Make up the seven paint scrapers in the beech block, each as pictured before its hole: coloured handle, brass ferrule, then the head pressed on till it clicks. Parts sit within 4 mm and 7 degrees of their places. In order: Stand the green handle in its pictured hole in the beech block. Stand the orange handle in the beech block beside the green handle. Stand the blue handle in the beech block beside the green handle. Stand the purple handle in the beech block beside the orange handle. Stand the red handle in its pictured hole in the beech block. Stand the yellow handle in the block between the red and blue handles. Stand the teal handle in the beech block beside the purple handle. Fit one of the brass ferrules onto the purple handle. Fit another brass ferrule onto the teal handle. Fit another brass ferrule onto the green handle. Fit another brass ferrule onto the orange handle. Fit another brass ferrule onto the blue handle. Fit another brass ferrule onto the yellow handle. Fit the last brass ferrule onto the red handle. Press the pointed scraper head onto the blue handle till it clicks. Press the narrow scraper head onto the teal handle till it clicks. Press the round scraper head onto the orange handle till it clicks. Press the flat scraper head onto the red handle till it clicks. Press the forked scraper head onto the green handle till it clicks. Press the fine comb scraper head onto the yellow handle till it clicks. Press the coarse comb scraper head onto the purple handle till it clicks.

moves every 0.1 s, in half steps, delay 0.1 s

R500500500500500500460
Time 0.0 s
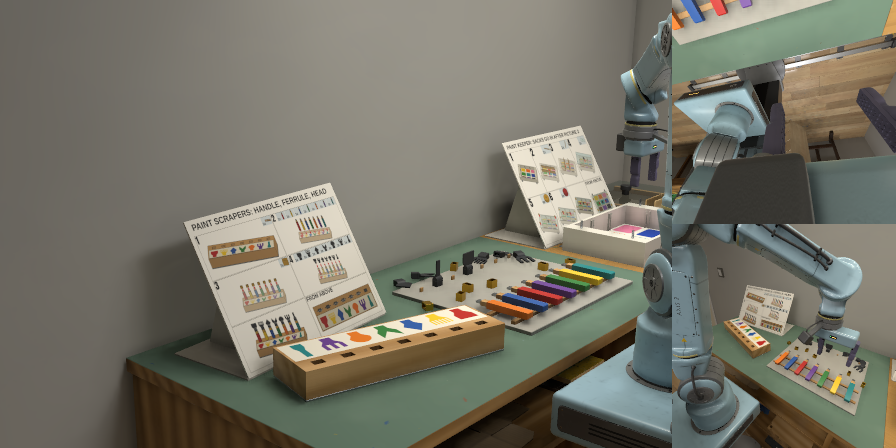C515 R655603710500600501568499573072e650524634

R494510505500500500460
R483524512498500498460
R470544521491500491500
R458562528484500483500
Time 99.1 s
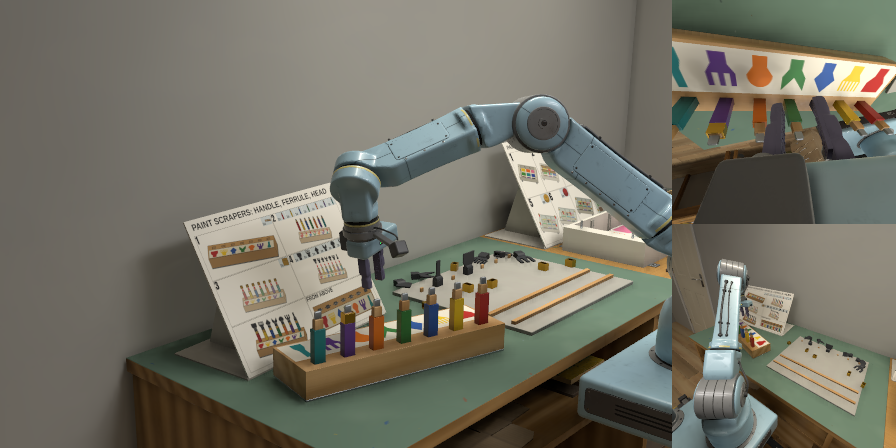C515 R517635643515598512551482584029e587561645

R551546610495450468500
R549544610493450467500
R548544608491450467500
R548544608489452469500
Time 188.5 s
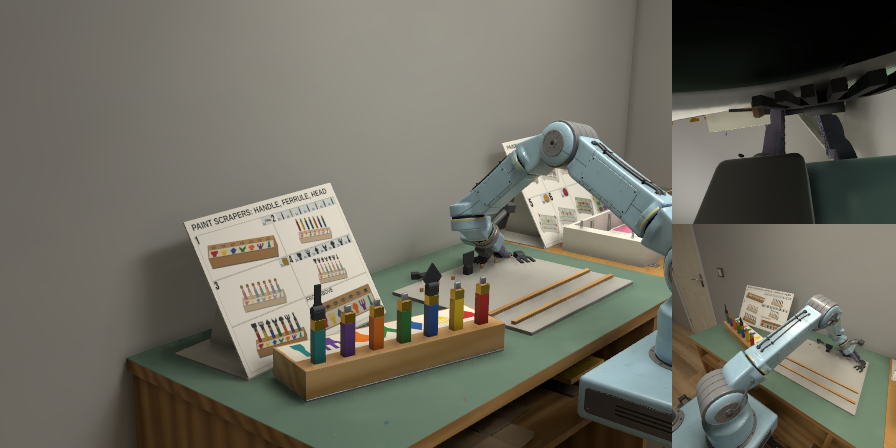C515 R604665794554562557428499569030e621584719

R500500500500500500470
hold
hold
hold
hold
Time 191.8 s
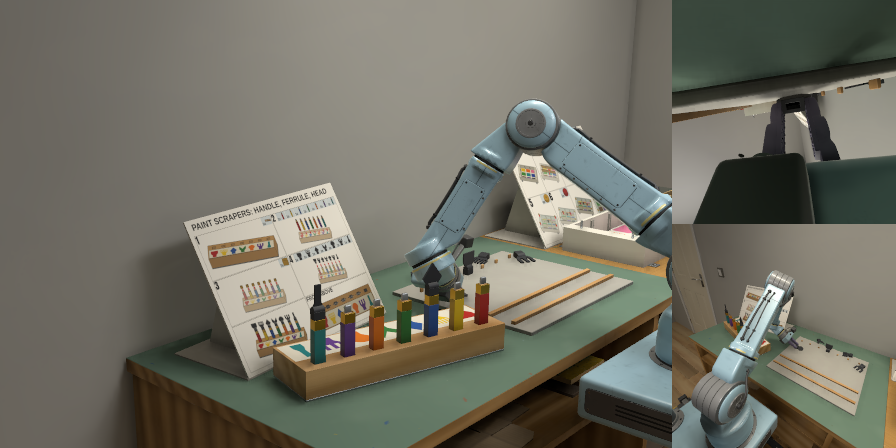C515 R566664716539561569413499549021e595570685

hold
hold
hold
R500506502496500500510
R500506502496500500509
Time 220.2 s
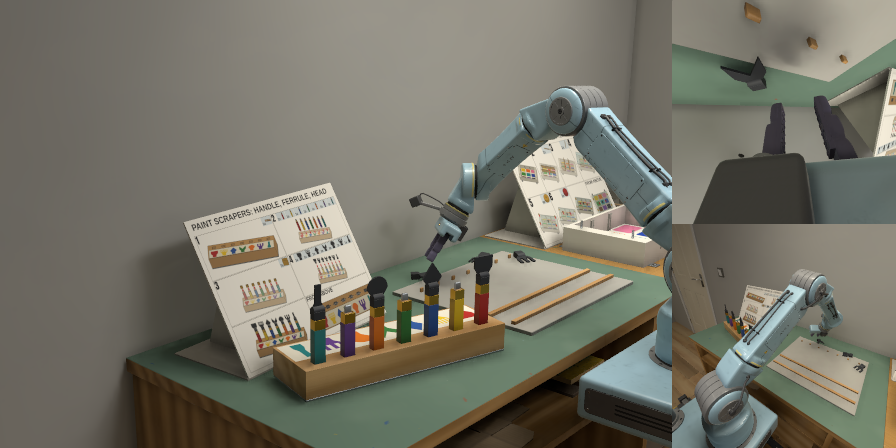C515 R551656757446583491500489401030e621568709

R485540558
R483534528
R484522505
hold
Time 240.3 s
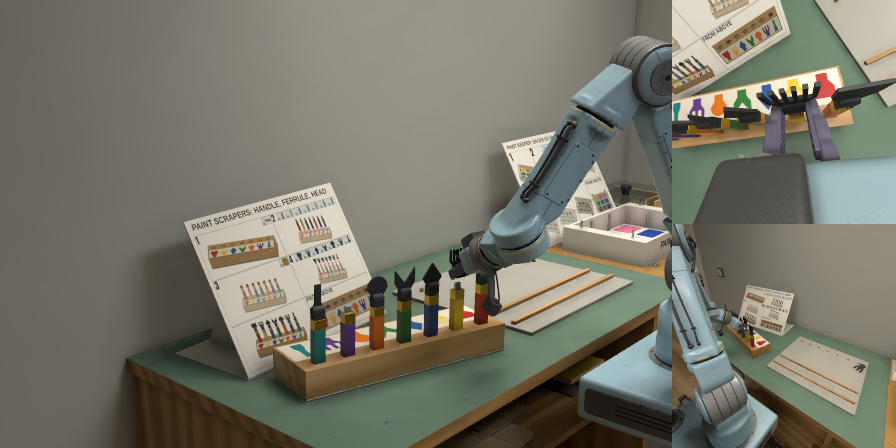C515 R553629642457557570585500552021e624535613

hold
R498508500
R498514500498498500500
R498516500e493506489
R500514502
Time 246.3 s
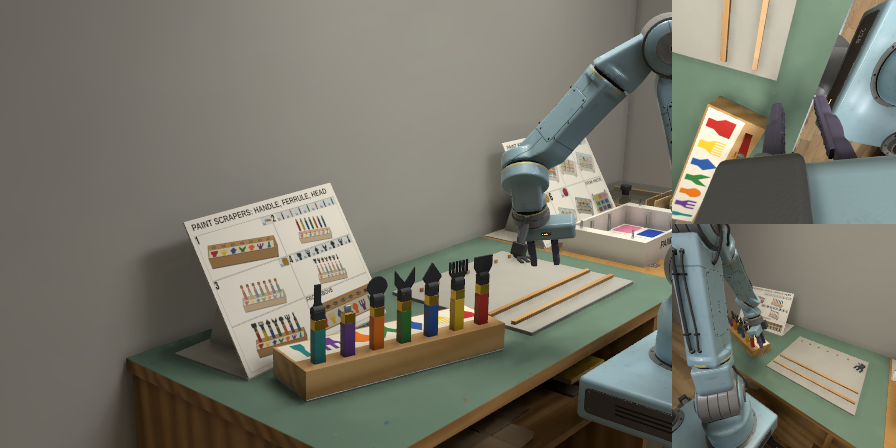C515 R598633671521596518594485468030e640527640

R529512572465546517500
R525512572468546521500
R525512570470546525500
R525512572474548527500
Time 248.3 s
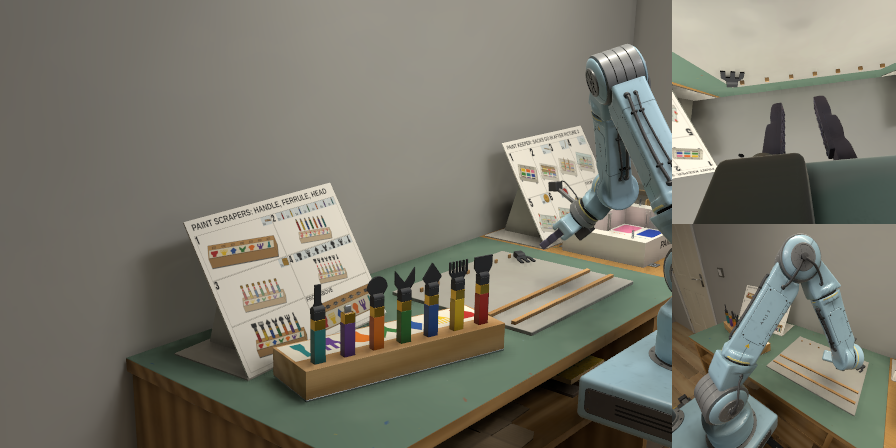C515 R621647759443568546439502421030e631547692

R494530583502558504500
R493532591500554502500
R491536595500548502500
R488536584500530502500
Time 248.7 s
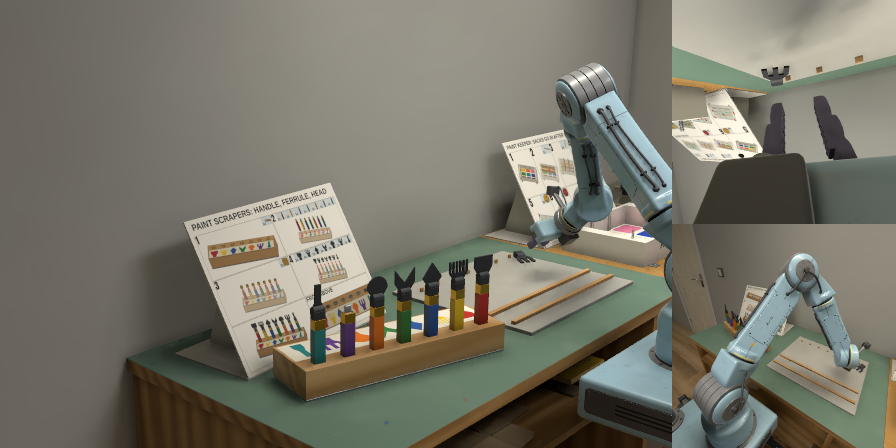C515 R621654779465566566412501453030e618559698

R486534566500514502500
R486526544
R484518524
R489510511
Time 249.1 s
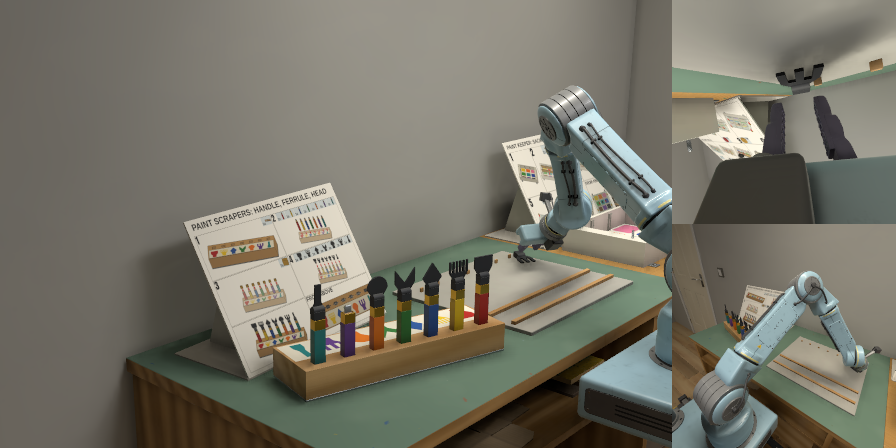C515 R619660792472566570407500463030e615568704

hold
R498502500500500500500
hold
hold
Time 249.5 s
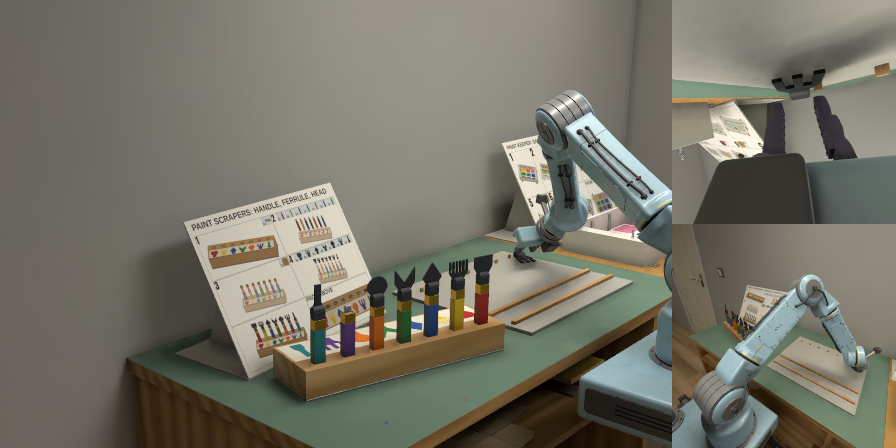C515 R619661793472566570407500463030e615569705

hold
hold
hold
R498500498
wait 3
R493506507500500498500
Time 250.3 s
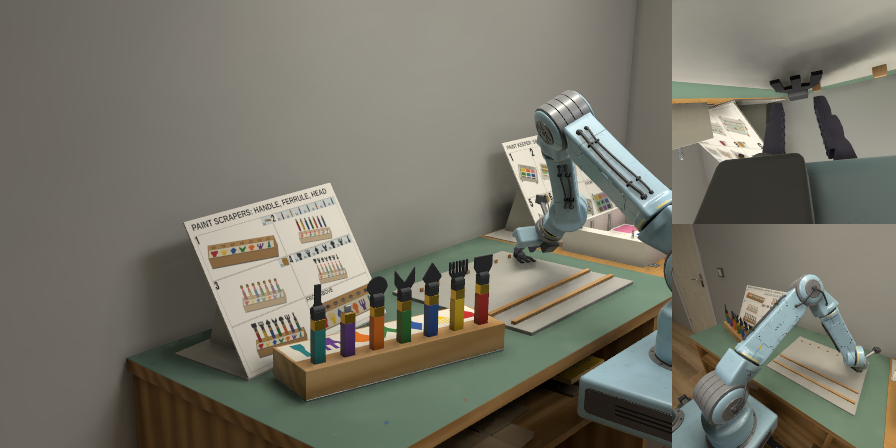C515 R618661793472566570407500463030e615569705

R485514513
R485518515
R491514513
R495510509
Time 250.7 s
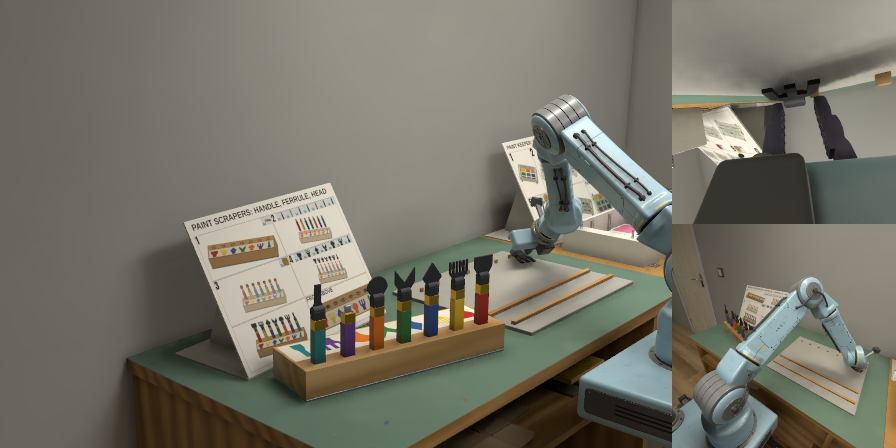C515 R616664795472566570407500463030e613572706

hold
hold
hold
hold
R500500500500500500470
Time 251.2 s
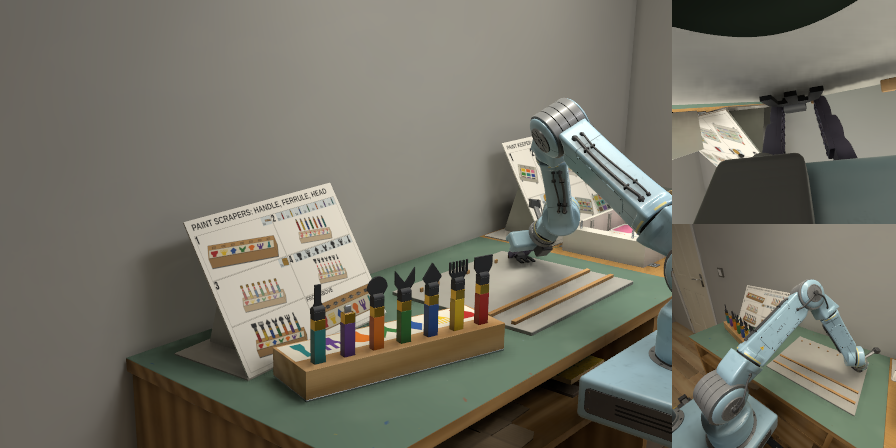C515 R615665796472566569407500463030e613573707

hold
hold
hold
hold
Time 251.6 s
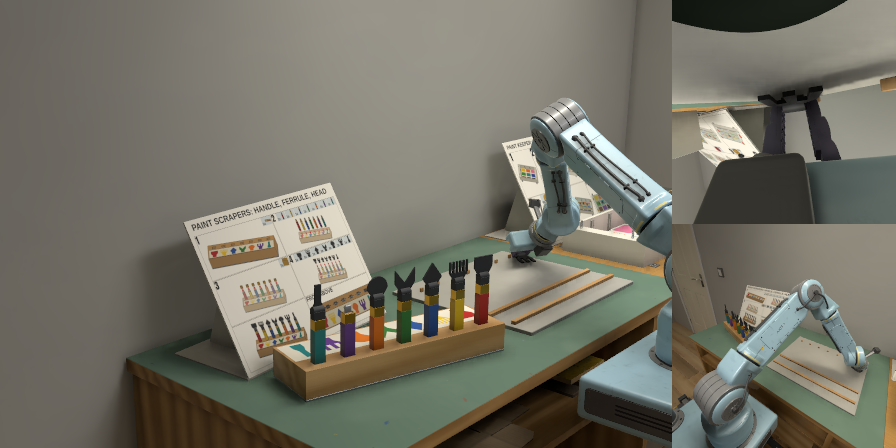C515 R615665796472566570407500463021e613573707

hold
R500490500
R500472498
R490456483500498500500
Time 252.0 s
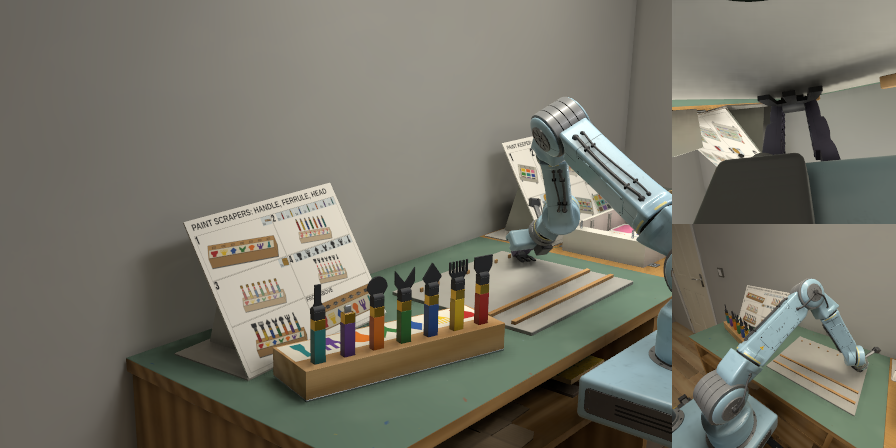C515 R615662796472566570407500463021e614570706

R476450458498494498500
R458448434496484498500
R446450415494470497500
R441456405491456495500
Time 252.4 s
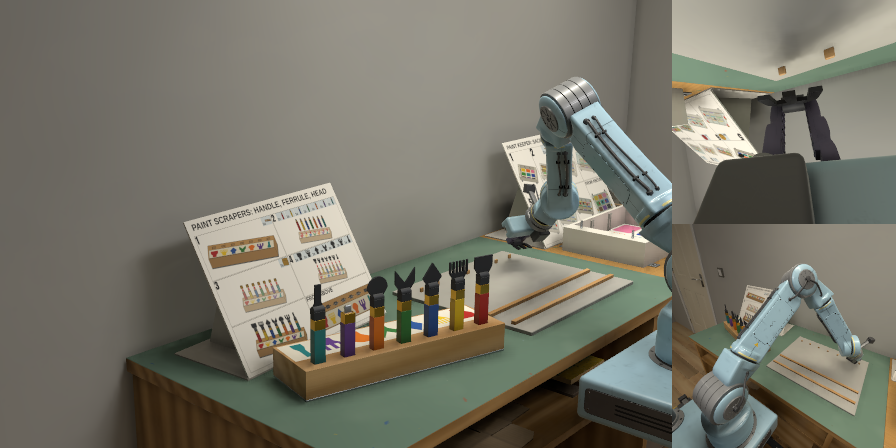C515 R607651783465568564413501451021e617557695

R443460407489446493500e545442462
R448464415489440493500e545452470
R450468416487440493500
R452468414487440491500
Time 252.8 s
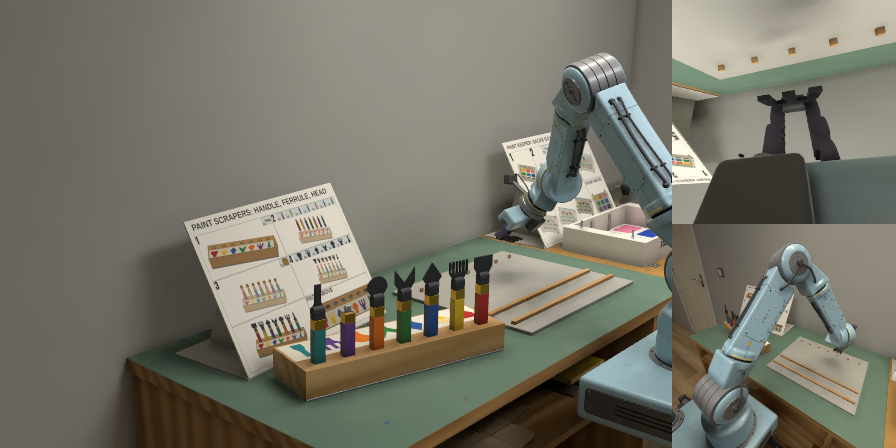C515 R595643764447575540440500420021e625546687

R451470412489440487500
R451472412491440485500
R451476412491442485500
R451476410493442485500
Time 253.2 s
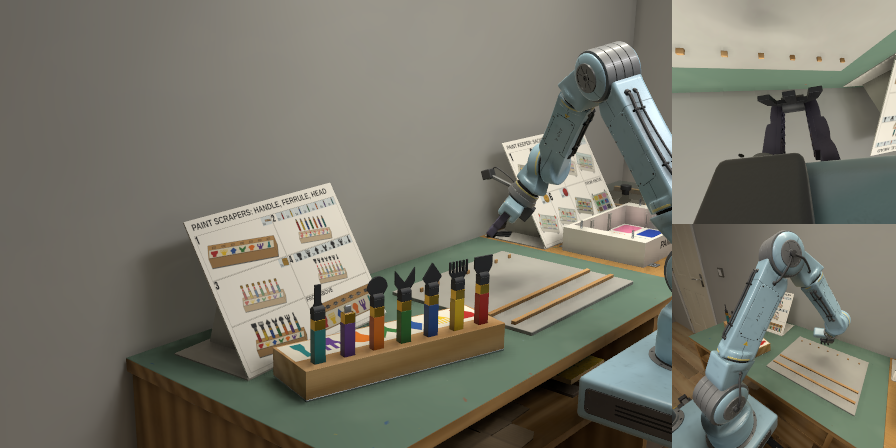C515 R585636744444582510481499402021e628541680

R453480412494442482500
R453482412496442480500
R453484410498442480500
R453486410500444480500
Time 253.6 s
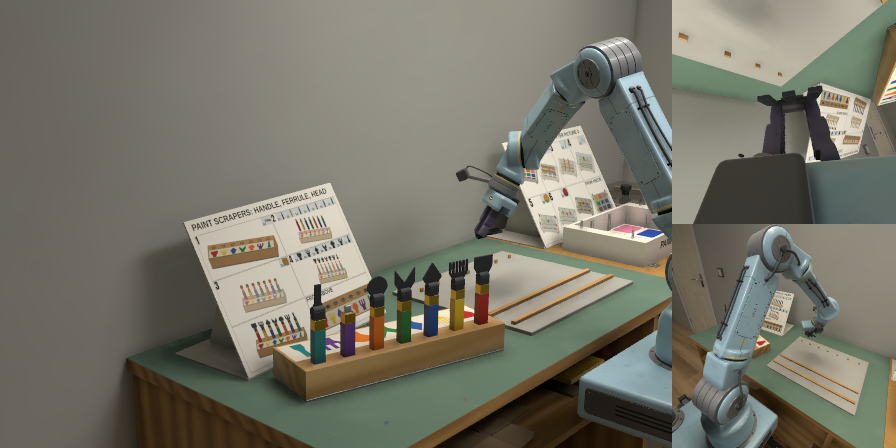C515 R574632725457589486523496403021e625539673

R453488408504444478500
R453488410506444477500
R453486412510444477500
R453486410512444479500
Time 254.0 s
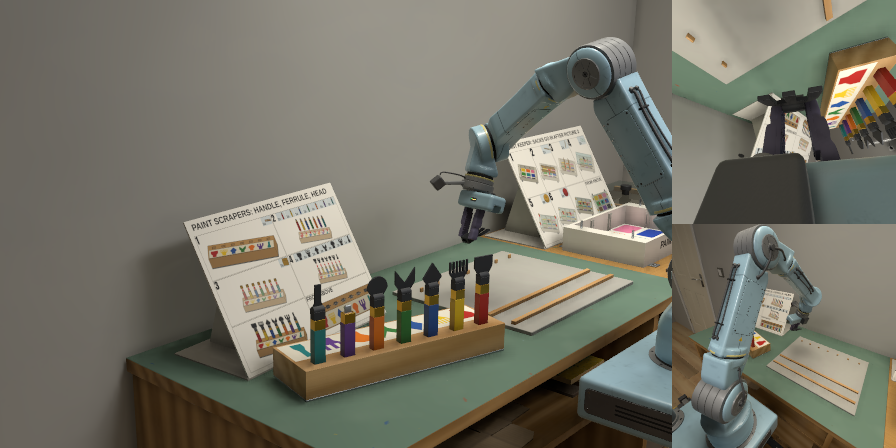C515 R564629706481595477560493421021e619539664

R451486408516446478500
R451488412520448480500
R450486412522448482500
R450486412525448484500
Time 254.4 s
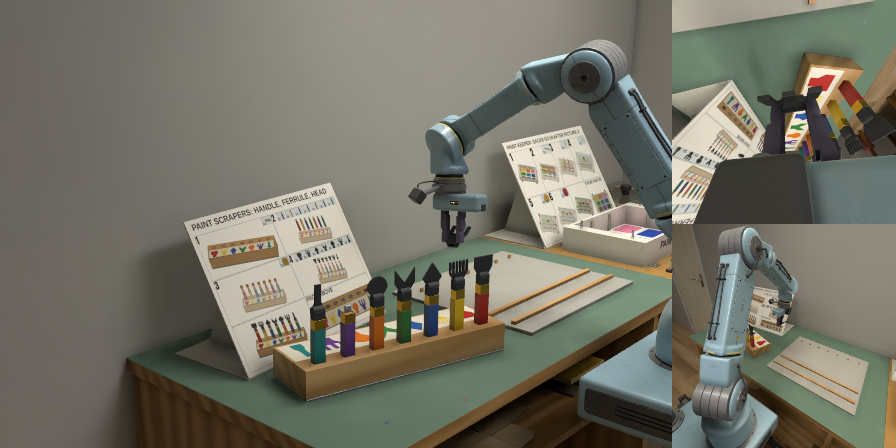C515 R553626686503599488586491449021e613540653

R448486413529450485500
R448486415531452489500
R444486413533450493500
R441486411536452497500
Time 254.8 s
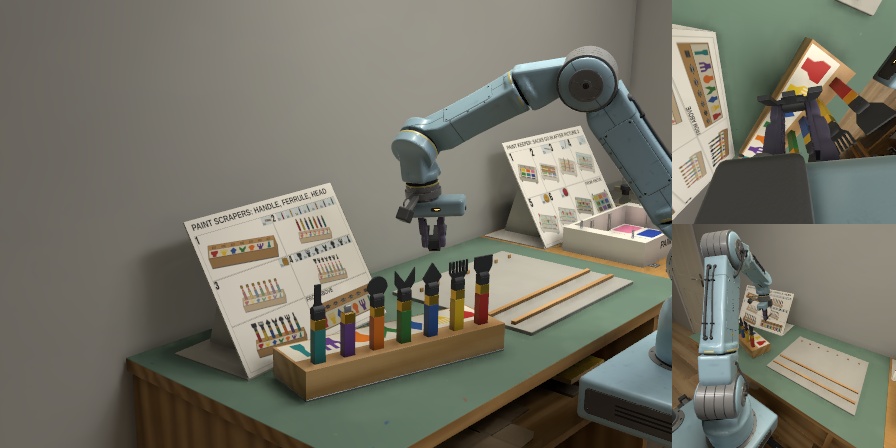C515 R542623667512598514598490483021e607542639

R441488411538454500500
R439488411539454504500
R437490410539454508500
R437490412539456512500
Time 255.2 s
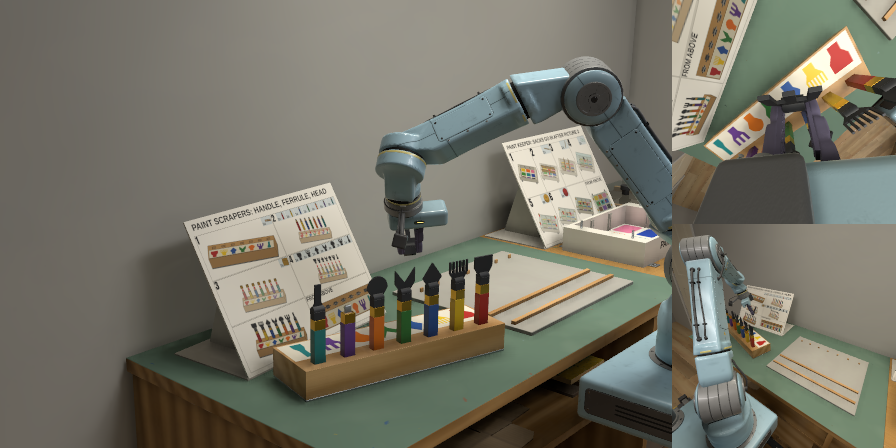C515 R528620648500590544599493515021e604546623

R437490410540456516500
R435492406536460521500
R430494402533464525500
R435496404526470522500
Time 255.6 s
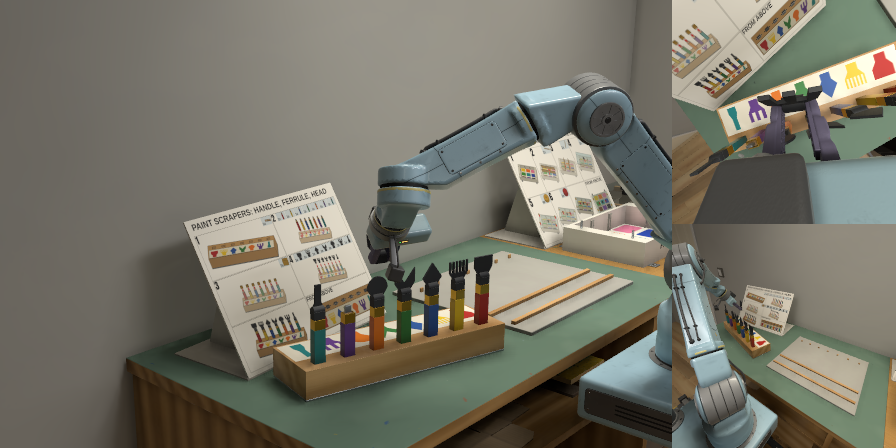C515 R513618627472572563590498543021e602552606

R441500409517480514500
R455516432509490509500
R472542458
R488550483500498502500
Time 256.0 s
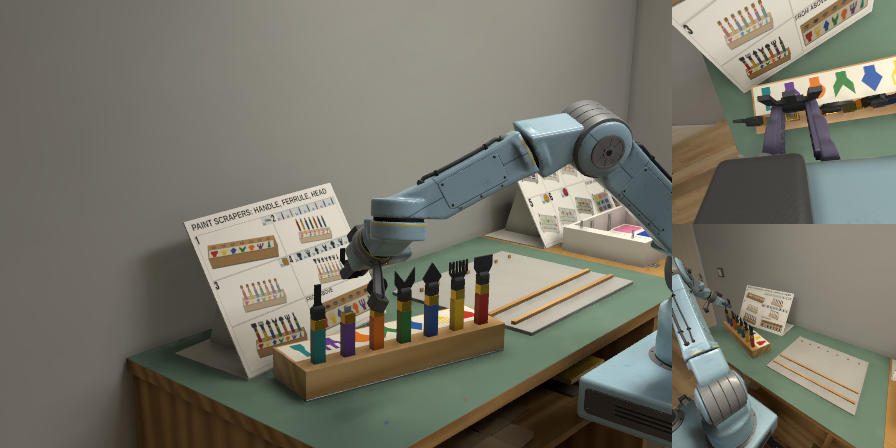C515 R503622612460564566586501551021e598562595

R498538496
R502524500
R500512500
hold
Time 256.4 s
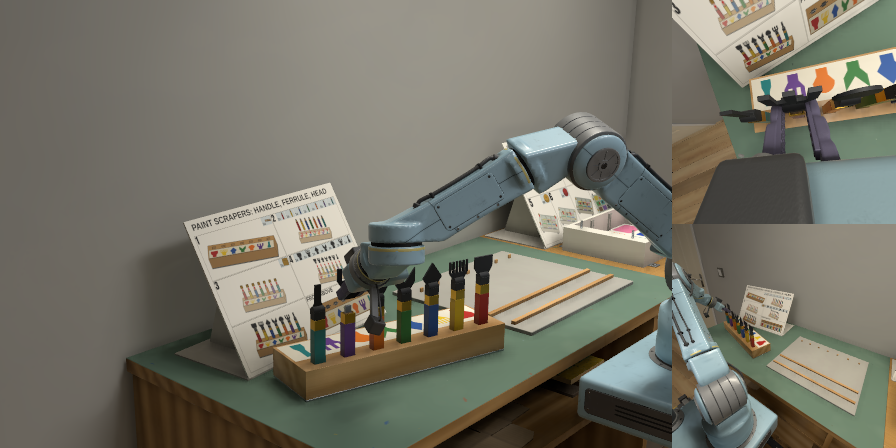C515 R503628611460564566586501552021e596564594

hold
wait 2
R502508500500498498500
R502514498500496498500
R502516498
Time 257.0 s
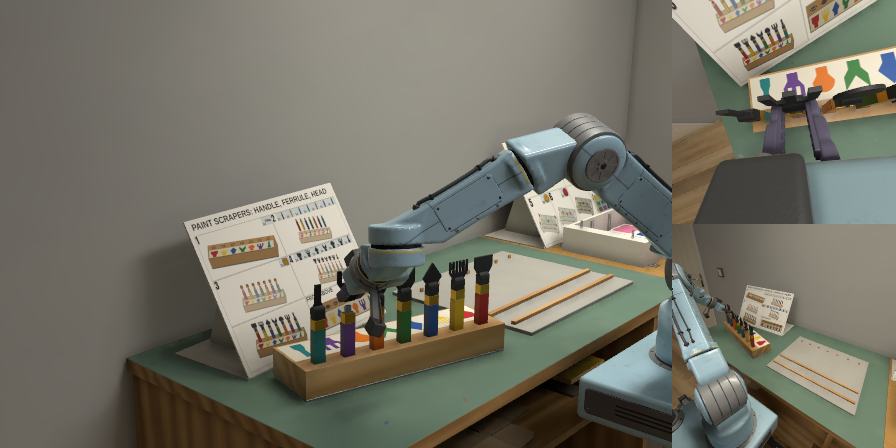C515 R503630611459564565585500553021e596564594

R502514500
R500512500
R500510500
R500508500
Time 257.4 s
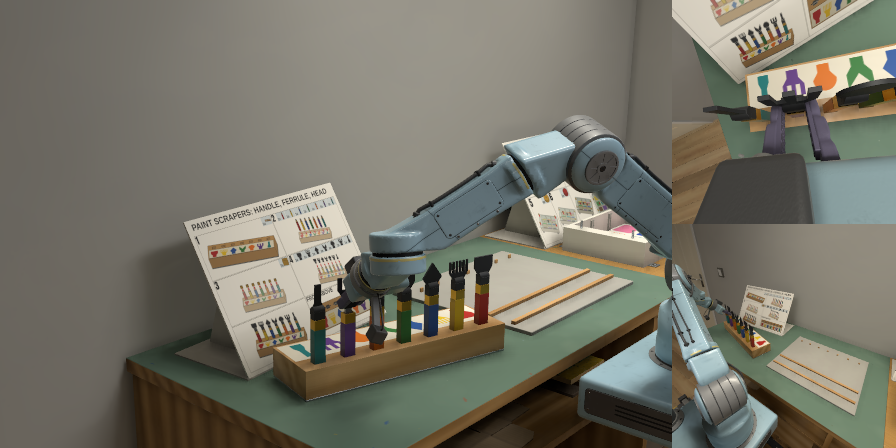C515 R503632611459564565585500553021e596565594

R500506500
hold
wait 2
R500508500
R500512500
